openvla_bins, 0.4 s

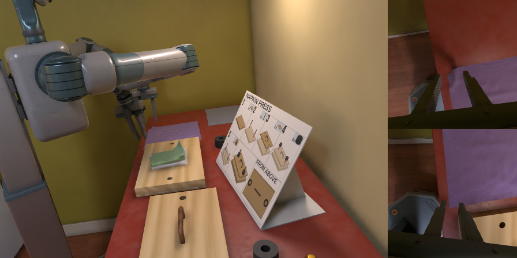R -242 33 1394, 29 85 43, 95 -18 -27, 29. L -236 -52 1622, 14 92 36, 99 -14 -2, 51. Base. Camera 565, -14 -92 -36

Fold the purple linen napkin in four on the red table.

128 124 126 126 125 130 57 128 124 126 128 128 128 101 128 128 128
